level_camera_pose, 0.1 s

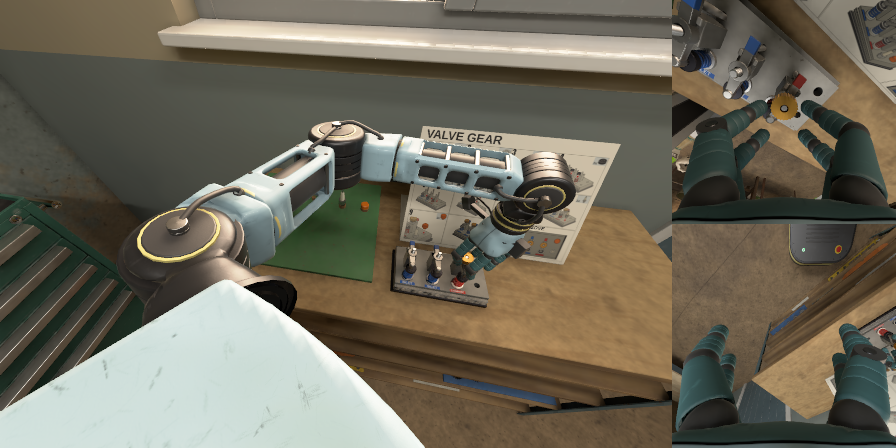R 416 261 -77, 0 100 0, -63 0 78, 112, tips 19 -66 131, 19 66 131, -19 66 131, -19 -66 131. L 292 454 269, 0 100 0, 91 0 42, 34, tips 19 25 131, 19 -25 131, -19 -25 131, -19 24 131. Base. Head 51 50. Camera 565, 0 77 64, 100 0 0
R604565231500600500437500578112t500500500i500500500m500500500r500500500 L573614317500600500591500542034t500500500i500500500m500500500r500500500 B500500500 E500500

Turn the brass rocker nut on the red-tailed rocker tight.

L573614317500600500591500542027t500494500i500506500m500506500r500494500
